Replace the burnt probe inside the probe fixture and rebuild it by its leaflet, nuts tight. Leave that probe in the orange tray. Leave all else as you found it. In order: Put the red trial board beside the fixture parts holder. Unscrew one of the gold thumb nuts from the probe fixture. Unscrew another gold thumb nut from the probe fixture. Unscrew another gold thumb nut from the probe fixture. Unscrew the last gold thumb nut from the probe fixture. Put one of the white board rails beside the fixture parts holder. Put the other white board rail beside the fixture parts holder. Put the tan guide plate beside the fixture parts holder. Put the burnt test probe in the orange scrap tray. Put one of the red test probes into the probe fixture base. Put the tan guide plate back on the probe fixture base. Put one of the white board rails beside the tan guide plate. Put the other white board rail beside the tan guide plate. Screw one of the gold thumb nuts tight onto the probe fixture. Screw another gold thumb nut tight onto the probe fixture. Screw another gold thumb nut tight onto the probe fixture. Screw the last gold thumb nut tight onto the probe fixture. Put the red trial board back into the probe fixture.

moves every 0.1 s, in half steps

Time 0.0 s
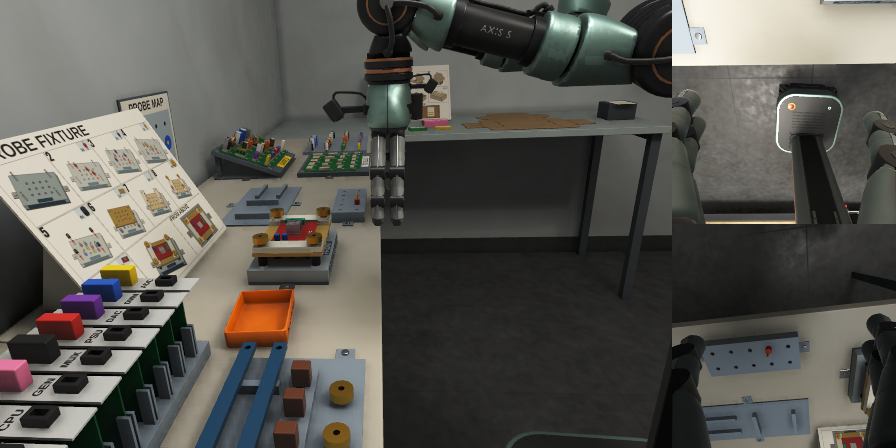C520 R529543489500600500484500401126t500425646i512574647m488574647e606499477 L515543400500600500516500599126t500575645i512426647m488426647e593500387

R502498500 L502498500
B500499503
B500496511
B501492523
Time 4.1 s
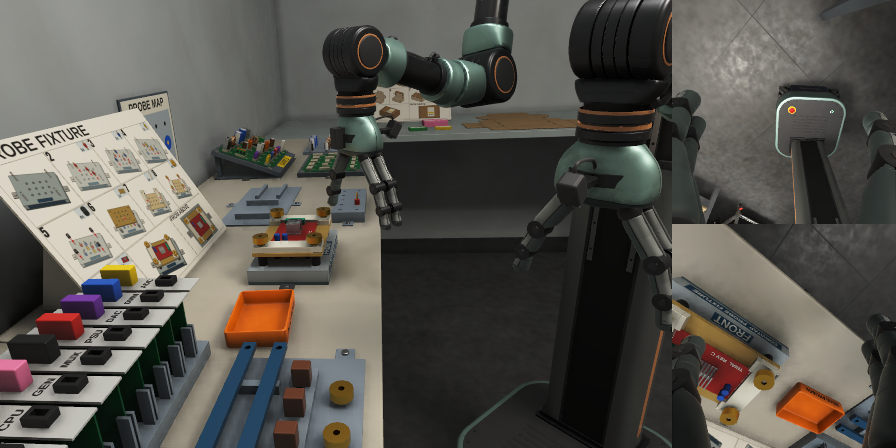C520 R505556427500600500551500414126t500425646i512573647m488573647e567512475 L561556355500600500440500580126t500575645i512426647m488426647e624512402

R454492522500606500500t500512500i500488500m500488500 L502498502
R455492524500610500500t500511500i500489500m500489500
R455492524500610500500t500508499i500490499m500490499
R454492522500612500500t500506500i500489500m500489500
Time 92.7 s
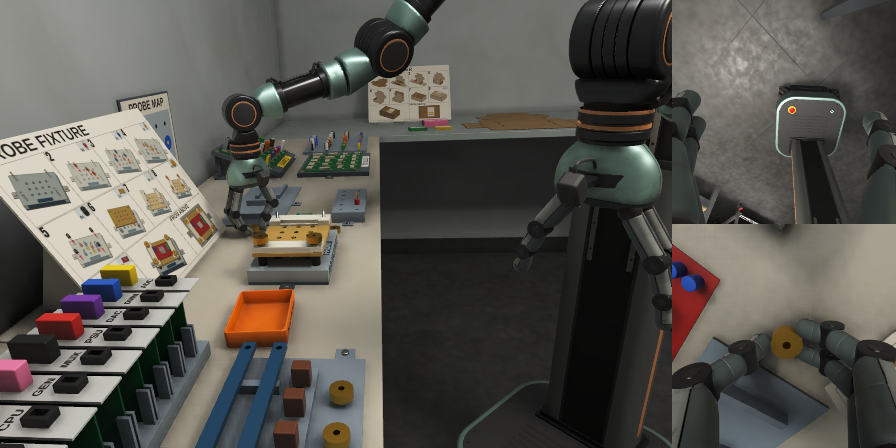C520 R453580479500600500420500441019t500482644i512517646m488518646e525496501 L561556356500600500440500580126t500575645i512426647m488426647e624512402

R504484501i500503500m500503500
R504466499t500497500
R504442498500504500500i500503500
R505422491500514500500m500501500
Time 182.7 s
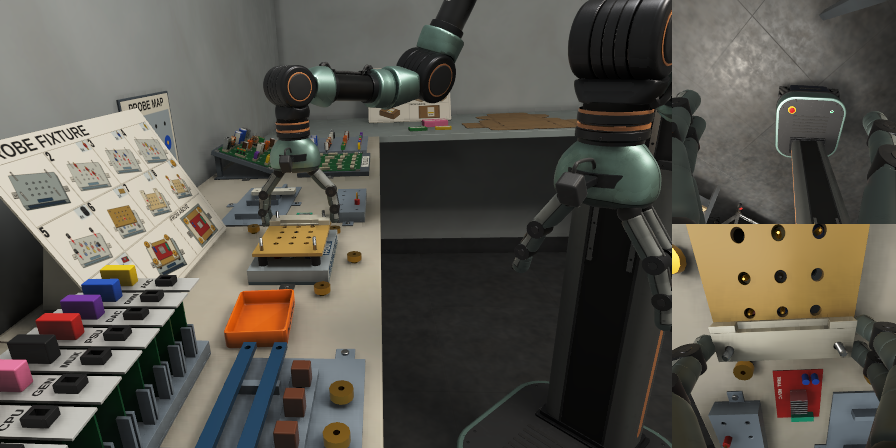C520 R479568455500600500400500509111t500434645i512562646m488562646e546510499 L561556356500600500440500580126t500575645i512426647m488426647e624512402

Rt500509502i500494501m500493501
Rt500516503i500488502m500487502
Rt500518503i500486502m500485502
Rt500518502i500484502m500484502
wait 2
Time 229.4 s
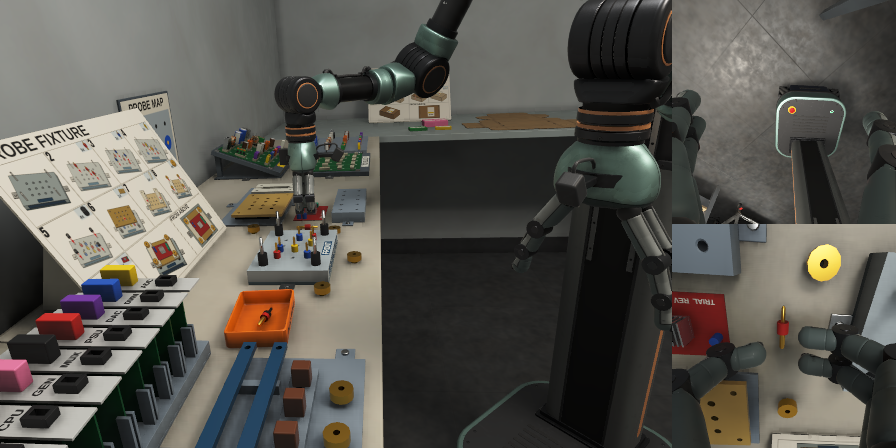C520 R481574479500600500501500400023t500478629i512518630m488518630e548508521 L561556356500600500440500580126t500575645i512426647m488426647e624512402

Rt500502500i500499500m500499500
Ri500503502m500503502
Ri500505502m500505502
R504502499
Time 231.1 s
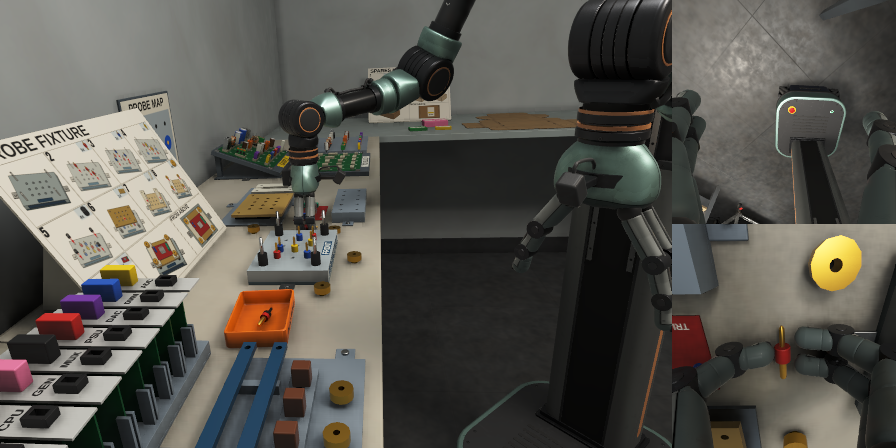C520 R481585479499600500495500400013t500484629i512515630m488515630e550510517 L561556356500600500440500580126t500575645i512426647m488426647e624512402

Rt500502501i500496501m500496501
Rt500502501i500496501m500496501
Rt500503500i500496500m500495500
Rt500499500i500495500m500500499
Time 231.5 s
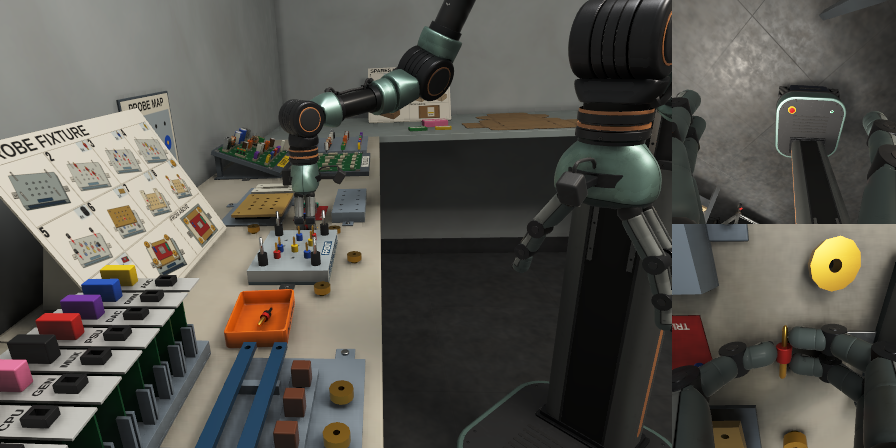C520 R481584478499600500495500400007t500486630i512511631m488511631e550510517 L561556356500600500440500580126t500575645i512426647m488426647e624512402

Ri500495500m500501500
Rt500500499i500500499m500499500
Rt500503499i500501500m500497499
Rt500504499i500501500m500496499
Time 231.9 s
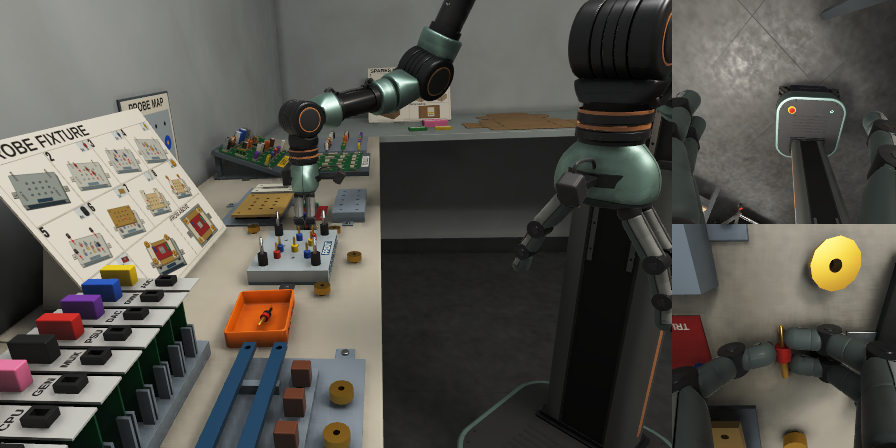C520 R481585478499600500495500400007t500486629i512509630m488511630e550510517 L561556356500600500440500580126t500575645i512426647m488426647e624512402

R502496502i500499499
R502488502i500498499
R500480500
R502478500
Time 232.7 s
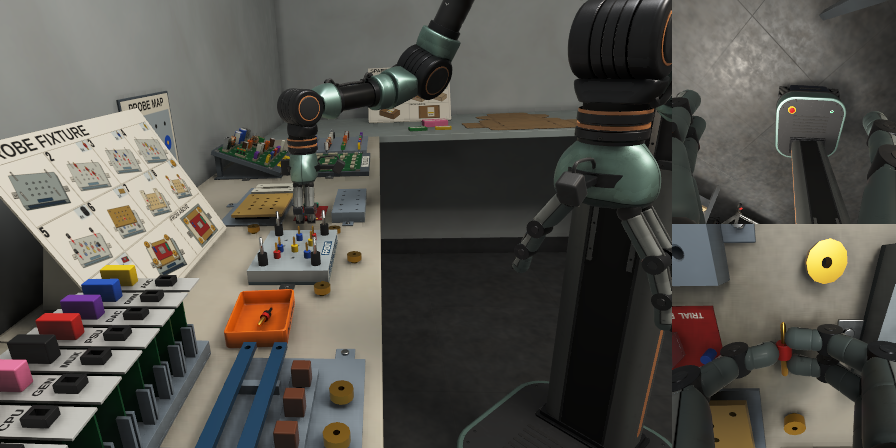C520 R481579479499600500495500400005t500488629i512509630m488509630e549509519 L561556356500600500440500580126t500575645i512426647m488426647e624512402

Rt500503499
hold
Ri500497499m500497499
R502492500i500498500m500497499
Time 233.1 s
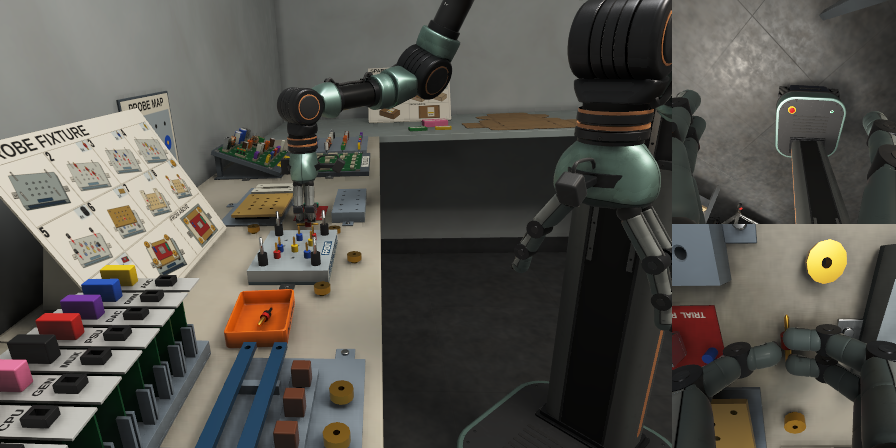C520 R481579479500600500495500400001t500490628i512507629m488508630e549509520 L561556356500600500440500580126t500575645i512426647m488426647e624512402

R502484500t500502499
R510472499500520500500t500502501i500499501m500498501
R523460493500554500500t500503501i500498501m500498501
R535456488498580500500t500503501m500498501
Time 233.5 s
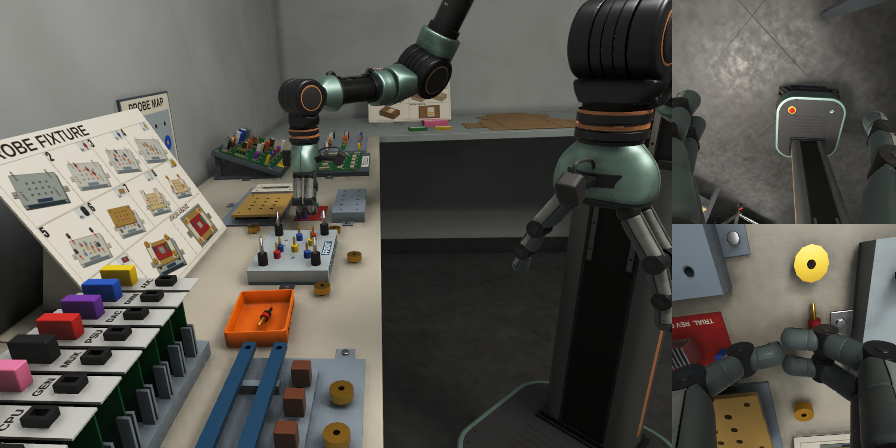C520 R483573478499600500476500403000t500492629i512506630m488506630e550509522 L561556356500600500440500580126t500575645i512426647m488426647e624512402

R542462485498594498500t500501500i500499500m500499500
R540470485500590498500t500502499i500498499m500498499
R523484491500554498500i500497499m500497499
Rt500502499
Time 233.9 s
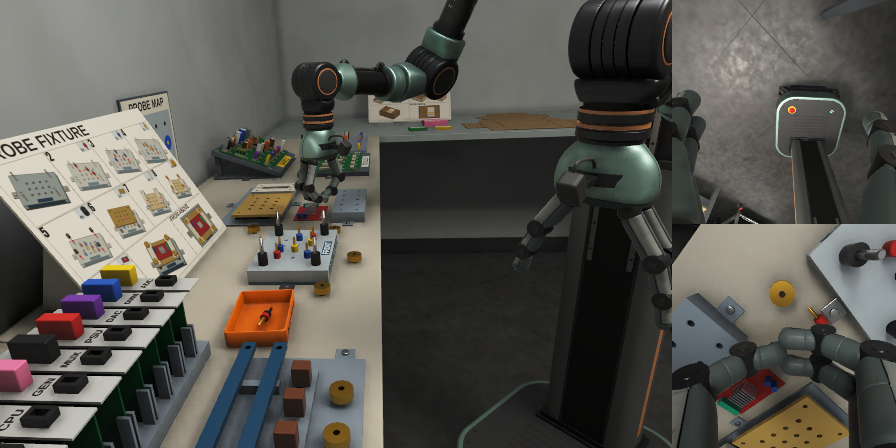C520 R490568475500600500428500430000t500494629i512504630m488504630e554510524 L561556356500600500440500580126t500575645i512426647m488426647e624512402

Rt500502499m500498499
Rt500501500i500499500m500499500
hold
hold
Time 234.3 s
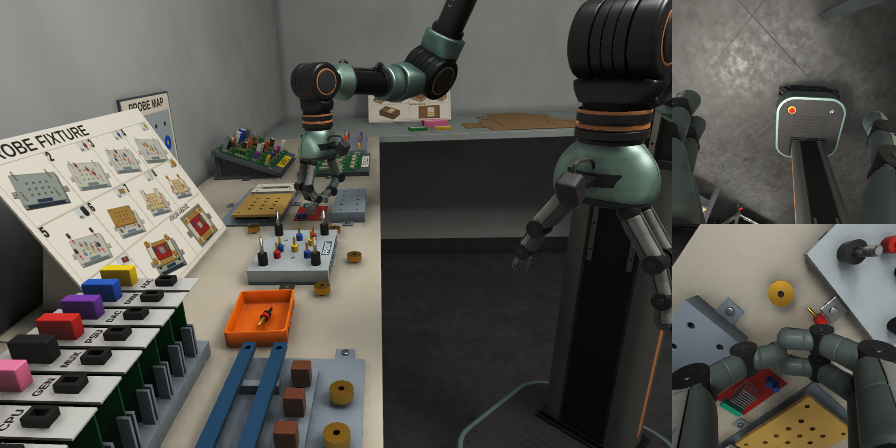C520 R490568475500600499428500431000t500494629i512504630m488503630e553510524 L561556356500600500440500580126t500575645i512426647m488426647e624512402

hold
Rm500499499
hold
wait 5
R494496497500514500500
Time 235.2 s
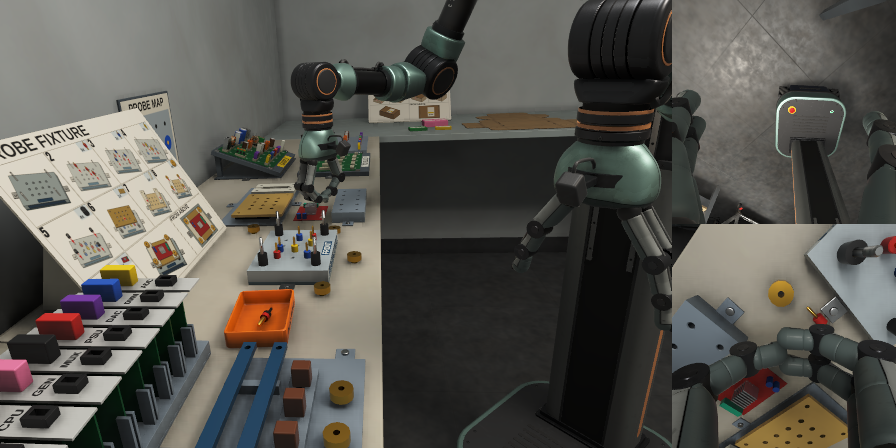C520 R490568475500600499428500431000t500494629i512504630m488503630e553510524 L561556356500600500440500580126t500575645i512426647m488426647e624512402

R481496492500530500500t500495504i500506504m500506504
R472496487500540500500t500482509i500522510m500522510
R468496484500546500500t500467512i500534511m500531510
R464496484500550502500t500470509i500532509m500532509
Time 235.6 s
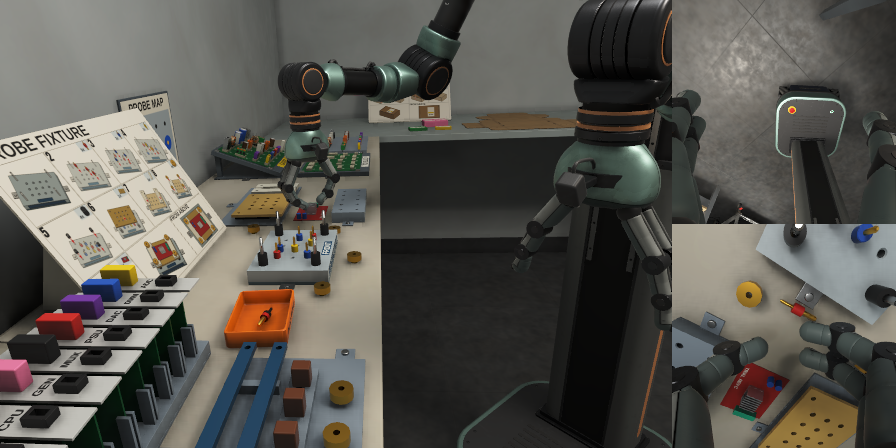C520 R484567473500600499412500453024t500479637i512520639m488519639e549509519 L561556356500600500440500580126t500575645i512426647m488426647e624512402

R464496484502552502500t500480504i500521504
R466498484500552500500i500510501
R464502484500552500500
R468510488500546502500
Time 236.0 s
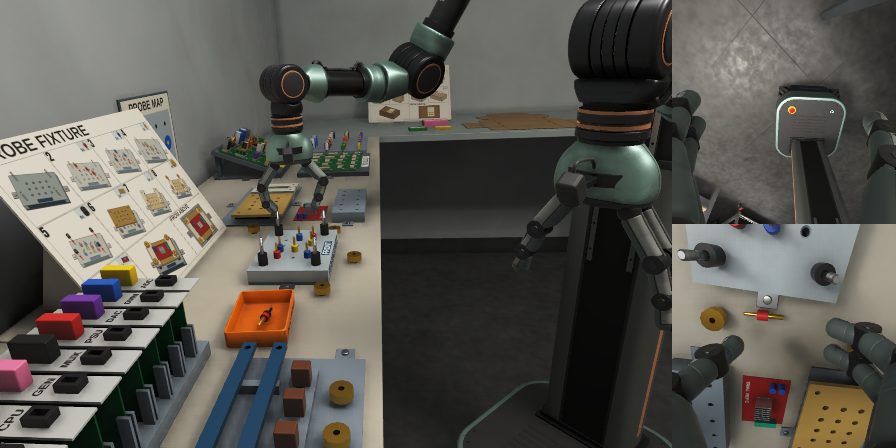C520 R475568469500600500400500494065t500459642i512541643m488540643e543508512 L561556356500600500440500580126t500575645i512426647m488426647e624512402

R474516489500538502500t500499500
R485518492500524500500t500499500
R494518497500512500500
hold
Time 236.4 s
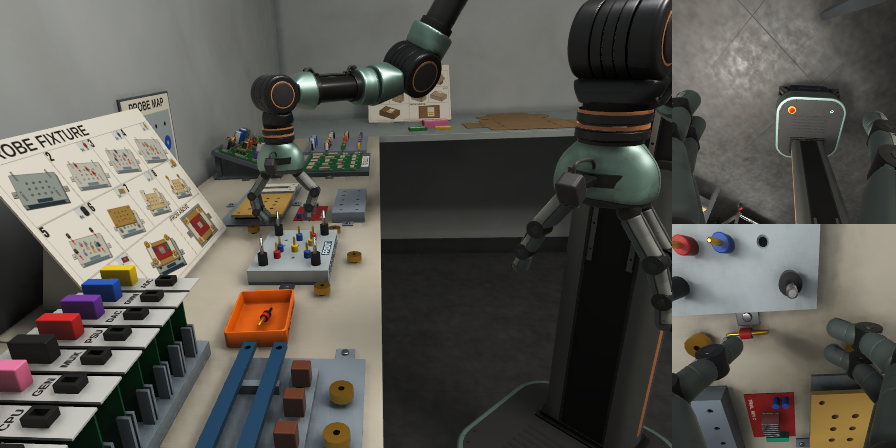C520 R471572468500600500400500510066t500458642i512541643m488540643e541507507 L561556356500600500440500580126t500575645i512426647m488426647e624512402

R502502500
hold
hold
R502520500
R502540500
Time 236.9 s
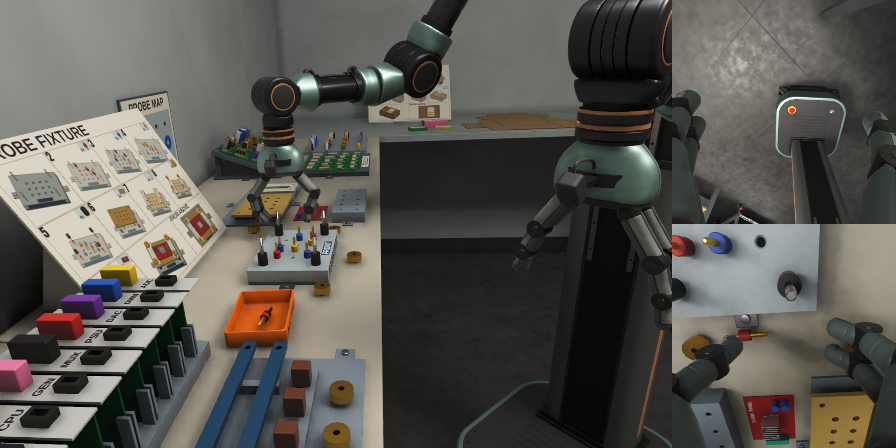C520 R471573468500600500401500510066t500458642i512541643m488540643e541507506 L561556356500600500440500580126t500575645i512426647m488426647e624512402

R502536500
R500518500
R501504506
R503496510
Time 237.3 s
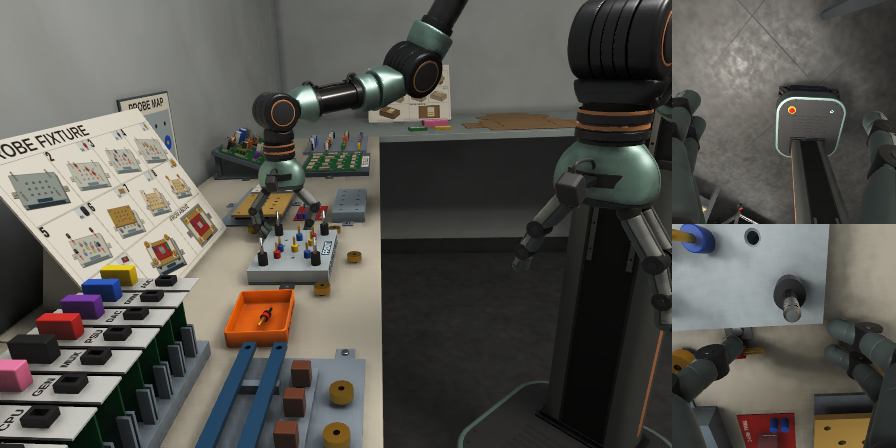C520 R471580468500600500400500510066t500458642i512541643m488540643e541507505 L561556356500600500440500580126t500575645i512426647m488426647e624512402

R504494514
R504494516
R504496518
R504496518
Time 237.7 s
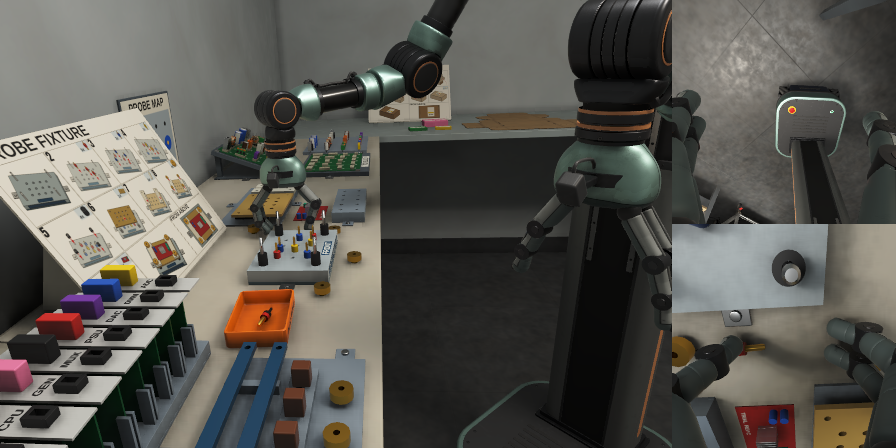C520 R471579471500600500400500510066t500458642i512541643m488540643e541507508 L561556356500600500440500580126t500575645i512426647m488426647e624512402

R504496516
R504498516
R504500518
R504500516
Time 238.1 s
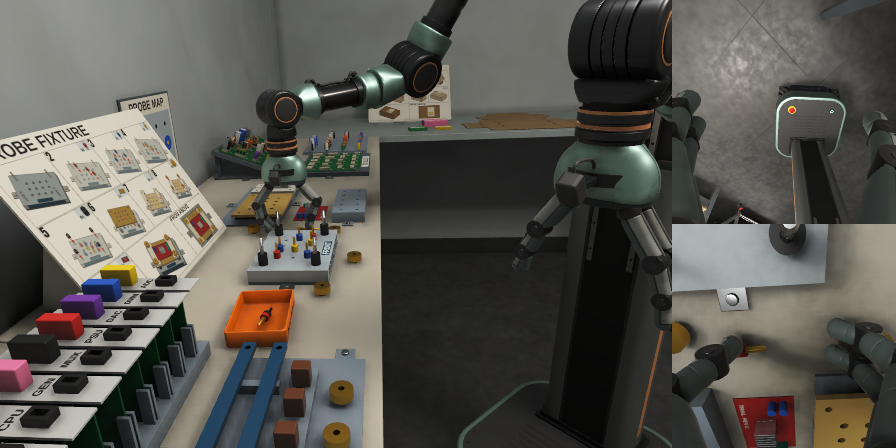C520 R472579475500600500400500510066t500458642i512541643m488540643e542507511 L561556356500600500440500580126t500575645i512426647m488426647e624512402

R502500514
R501498510
R503490506
R504482499
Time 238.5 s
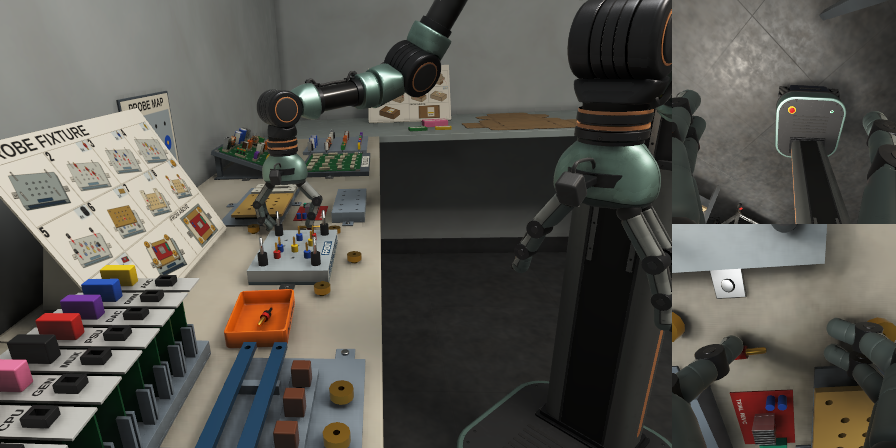C520 R472579477500600500400500510066t500458642i512541643m488540643e542507513 L561556356500600500440500580126t500575645i512426647m488426647e624512402

R504474499
R504474501
R502482502
R502492500
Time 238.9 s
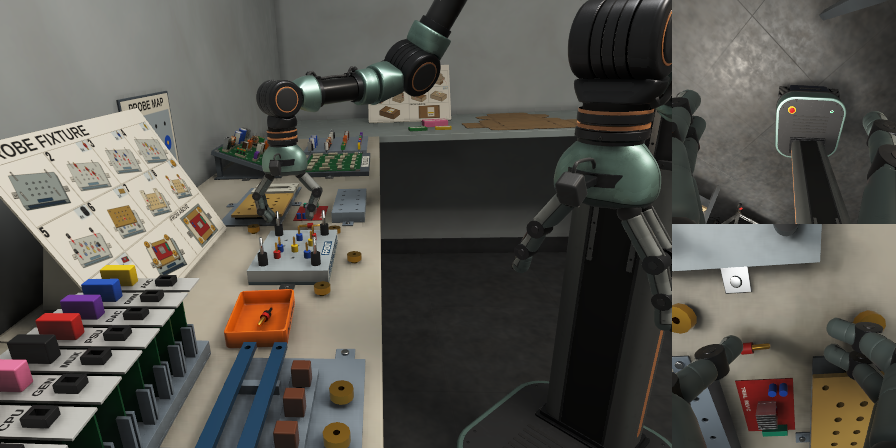C520 R472575477500600500401500510066t500458642i512541643m488540643e542506515 L561556356500600500440500580126t500575645i512426647m488426647e624512402

hold
hold
hold
hold
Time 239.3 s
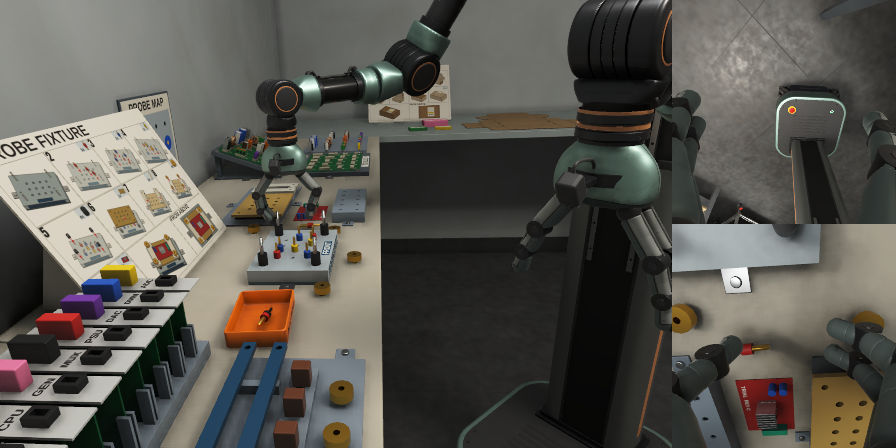C520 R472574477500600500401500510066t500458642i512541643m488540643e542506515 L561556356500600500440500580126t500575645i512426647m488426647e624512402

hold
hold
hold
R511494505500462502500t500502497i500496494m500496494
R519492508500424502500t500508492i500488488m500489488
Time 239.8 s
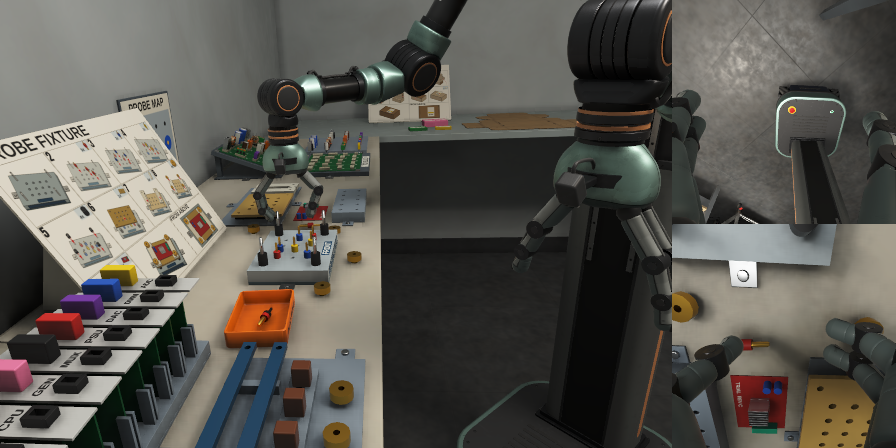C520 R472574477500600500400500500064t500458641i512540642m488540642e542507515 L561556356500600500440500580126t500575645i512426647m488426647e624512402

R523490509500408500500t500511488m500489488
R523490509500404500500t500510491i500489493m500490493
R523492509500404500500t500506494i500491497m500491497
R523494509502404500500i500494499m500494499
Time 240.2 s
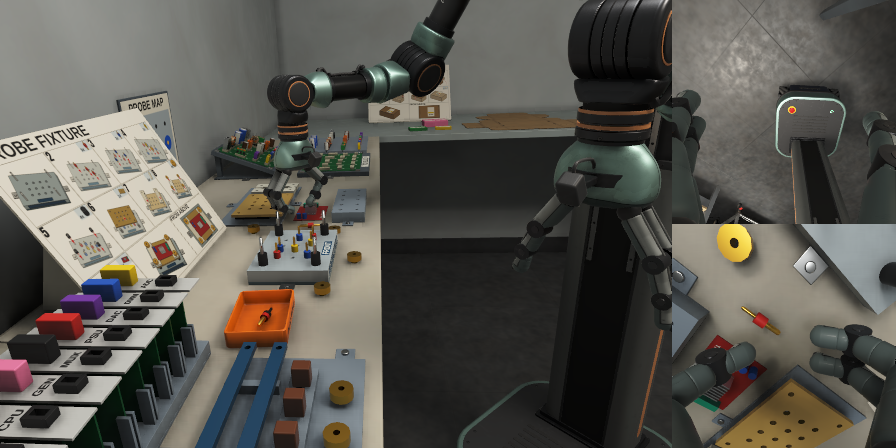C520 R478573479499600500429499430037t500471630i512525631m488525631e546507520 L561556356500600500440500580126t500575645i512426647m488426647e624512402

R523494509502404500500t500502499i500495499m500495499
R523496507500402500500t500505500i500495500m500495500
R521502507500412500500t500507500
R517506506500428500500t500505500
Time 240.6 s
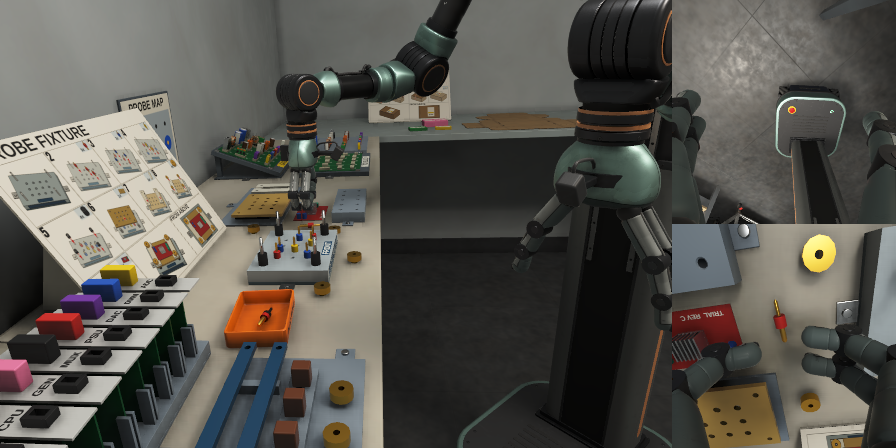C520 R482573481499600500488500401027t500476629i512520631m488520631e549507524 L561556356500600500440500580126t500575645i512426647m488426647e624512402

R513506504500456500500t500504500
Rt500503500
Rt500500499i500498499m500498499
Rt500505498i500494498m500494498
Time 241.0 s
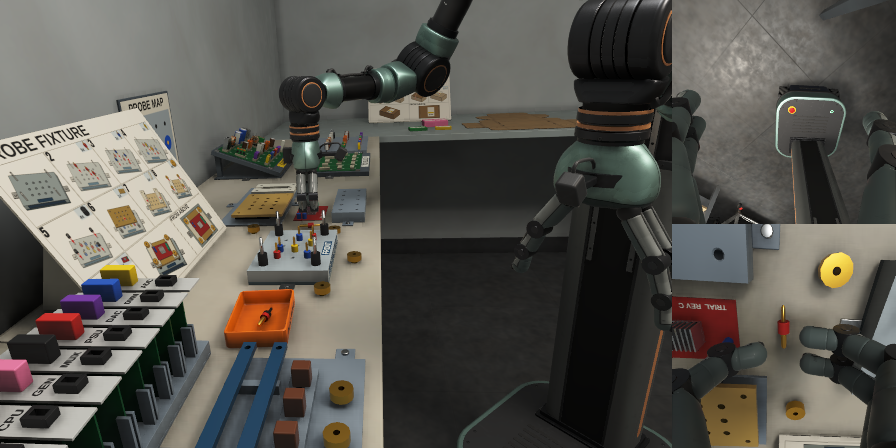C520 R483574481499600500501500400023t500479629i512519631m488519631e550508525 L561556356500600500440500580126t500575645i512426647m488426647e624512402

R502500500t500501500i500498500m500498500
R502520500500502500500t500501501i500501501m500501501
R504540499500504500500
R504542499
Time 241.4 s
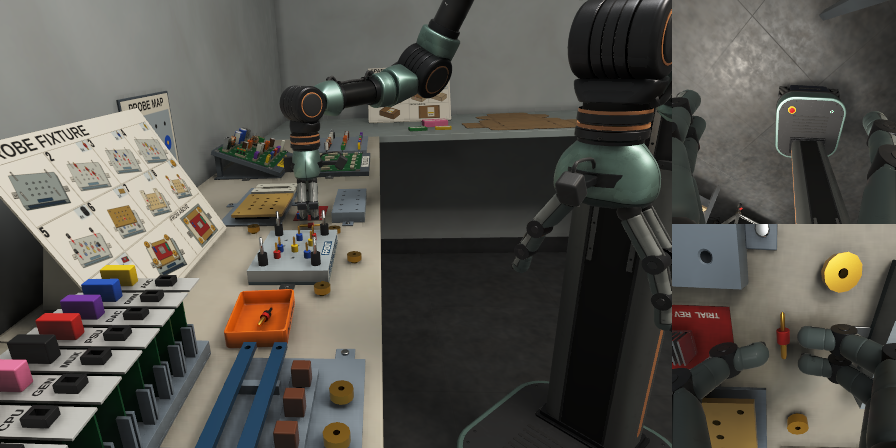C520 R483579481500600500500500400021t500480629i512518631m488518631e550508523 L561556356500600500440500580126t500575645i512426647m488426647e624512402

R502530500500502500500
R502522500i500501500
R502518500
R502510500
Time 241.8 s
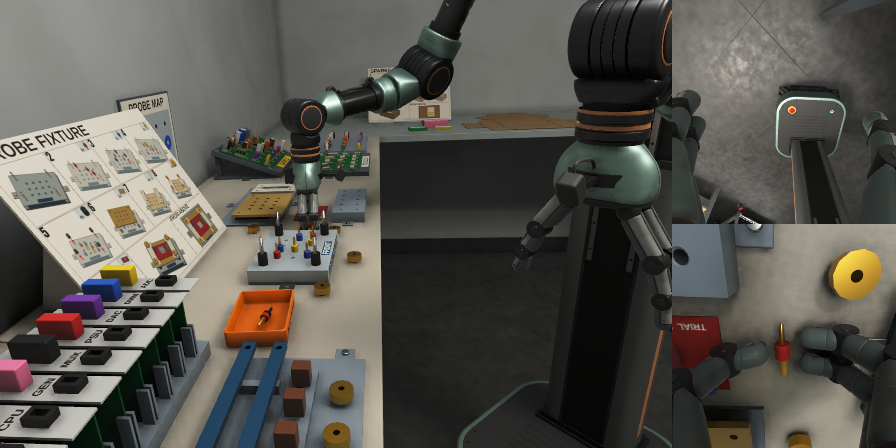C520 R483584481500600500499500400022t500480629i512519631m488518631e550509520 L561556356500600500440500580126t500575645i512426647m488426647e624512402

hold
hold
Rt500505500i500495500m500495500
hold
R502500502
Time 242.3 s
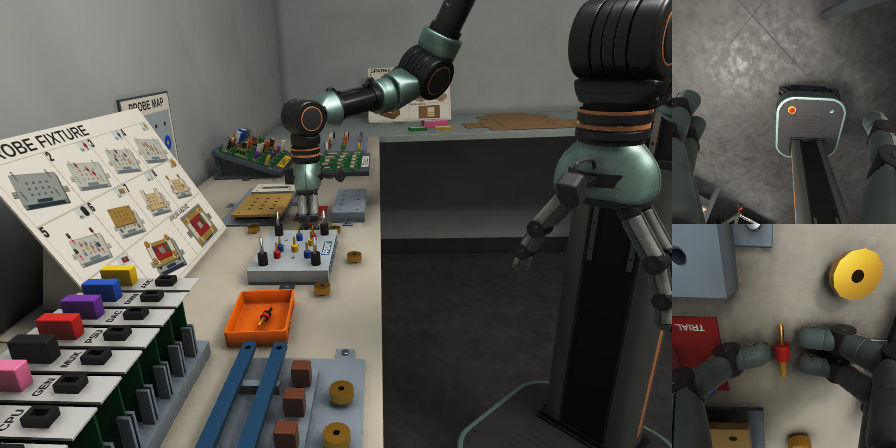C520 R483584481500600500499500400016t500483629i512516631m488516631e550509520 L561556356500600500440500580126t500575645i512426647m488426647e624512402

Rt500503500i500495500m500495500
Rt500503500i500495500m500495500
Ri500495500
Rt500503500i500495500m500495500
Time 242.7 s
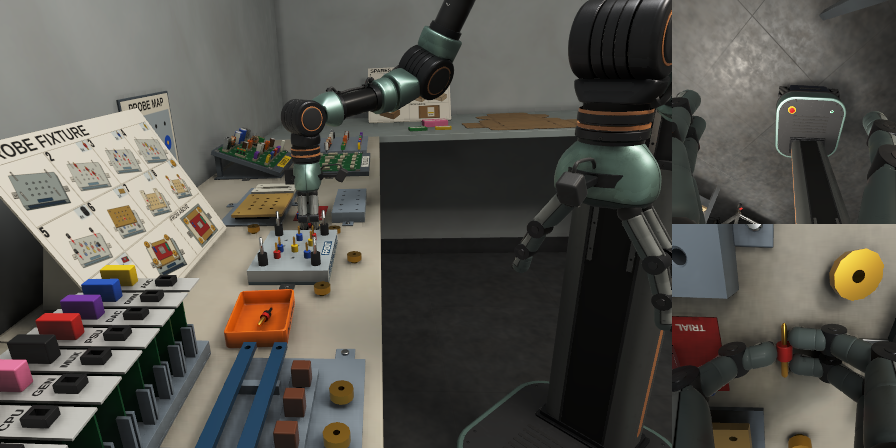C520 R483585481500600500499500400008t500486629i512511630m488511630e550509520 L561556356500600500440500580126t500575645i512426647m488426647e624512402

Rt500498500i500495500m500501500
Rt500500499i500500499m500499500
Rt500502498i500499499m500499499
R502496500i500500499m500498499
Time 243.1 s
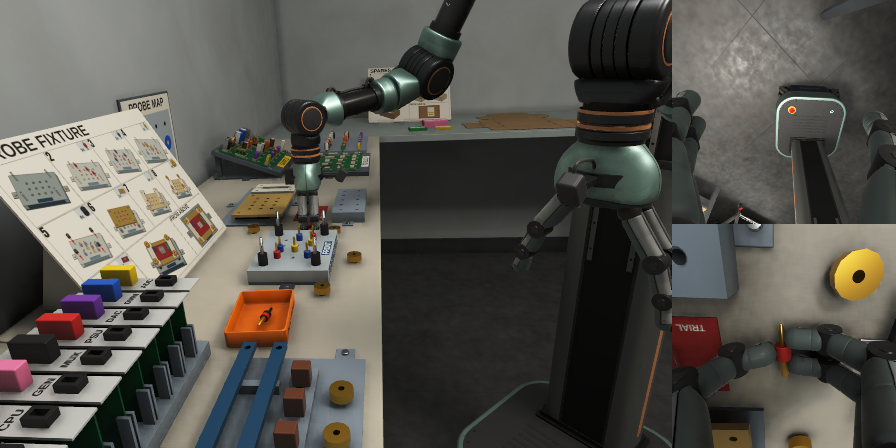C520 R483585481500600500499500400006t500486629i512509630m488510630e550509520 L561556356500600500440500580126t500575645i512426647m488426647e624512402

R502488500t500504499
R502480500m500498499
R502478502i500498499
R502478502m500497499
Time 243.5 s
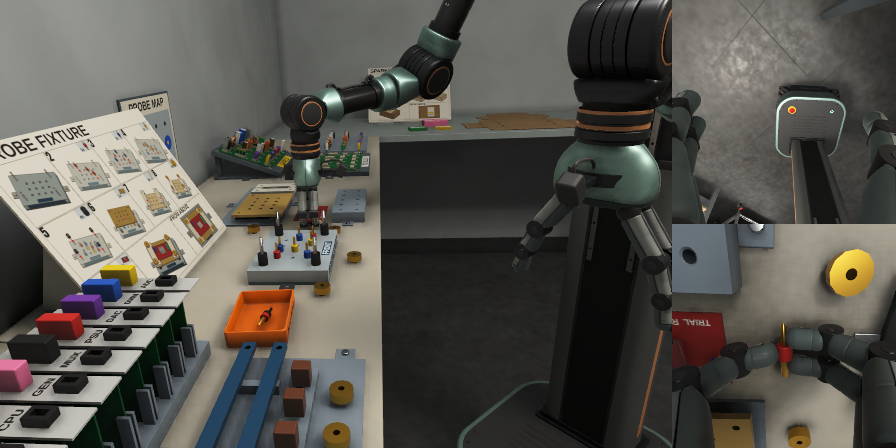C520 R483582481500600500499500400005t500487629i512509630m488510630e550509521 L561556356500600500440500580126t500575645i512426647m488426647e624512402

R502478500
R502482500
hold
hold
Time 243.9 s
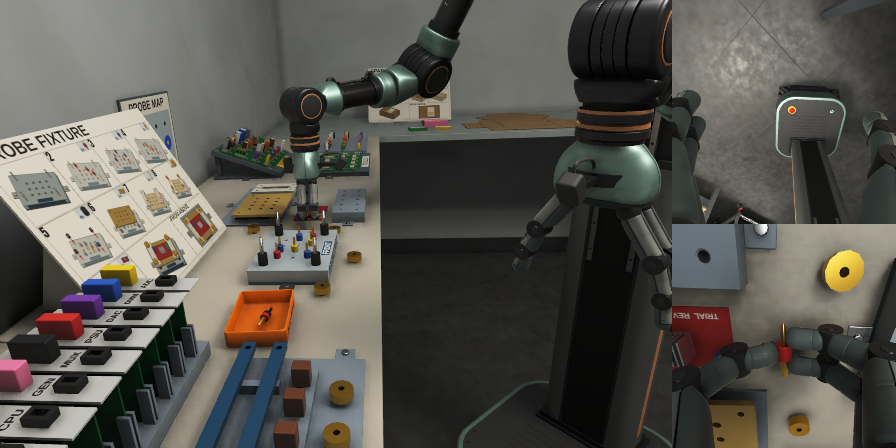C520 R483579481500600500499500400005t500487629i512509630m488509630e550508523 L561556356500600500440500580126t500575645i512426647m488426647e624512402

hold
R502488500
R504476498500506500500
R515464492500536500500
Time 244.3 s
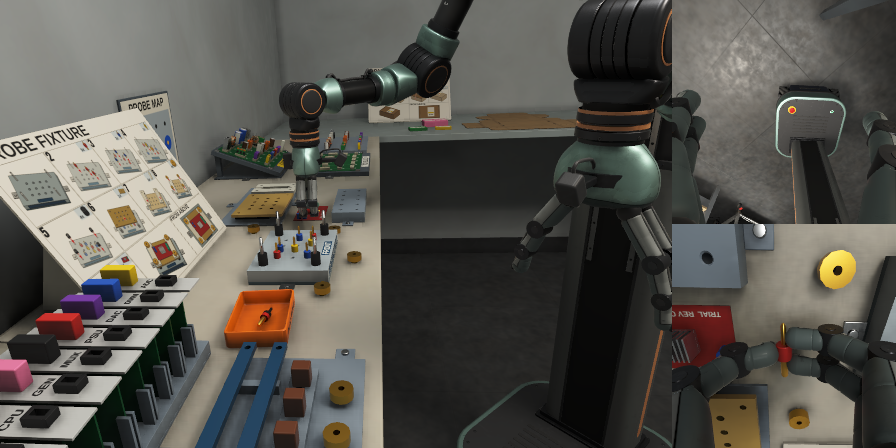C520 R483576481500600500495500400005t500487629i512509630m488509630e550508523 L561556356500600500440500580126t500575645i512426647m488426647e624512402

R529458486500570500500
R538458479500592500500
R540464479500602500500
R539468477500604500500
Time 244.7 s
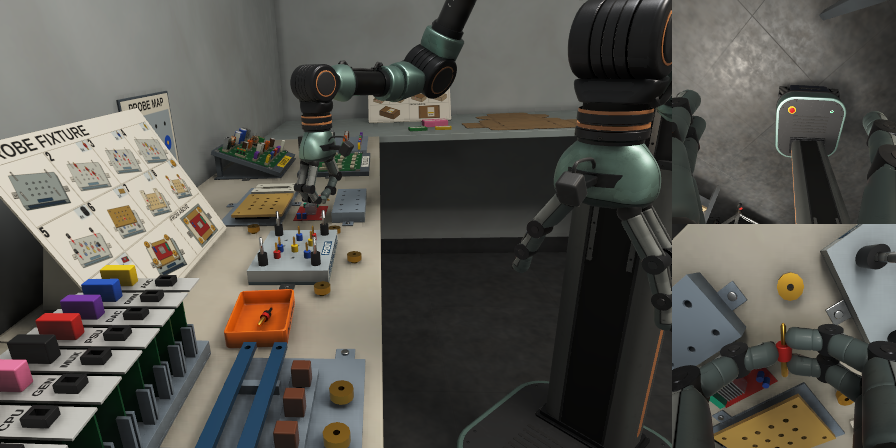C520 R489569477500600500441500419005t500487629i512509630m488509630e553509525 L561556356500600500440500580126t500575645i512426647m488426647e624512402

R540472479500606500500
R536474479500598498500
R532476482500588498500
R523484489500556500500
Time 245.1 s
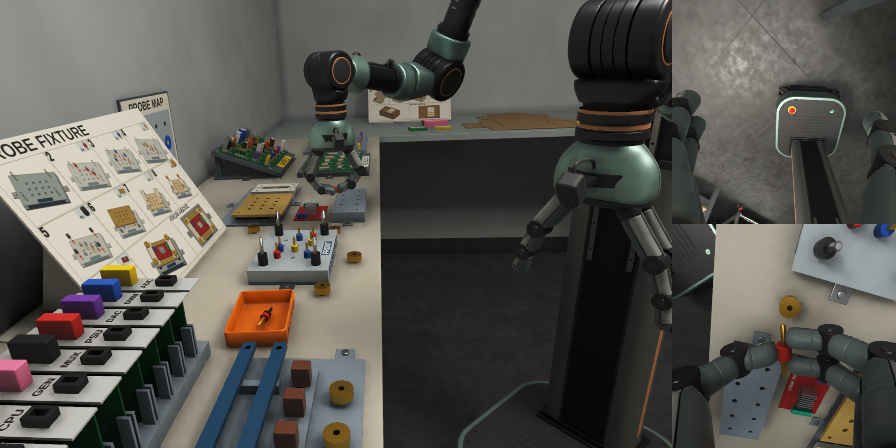C520 R497563472500600500401500484005t500487629i512509630m488509630e557511524 L561556356500600500440500580126t500575645i512426647m488426647e624512402

R512494497500524500500
hold
R500498500
R500498500500498500500
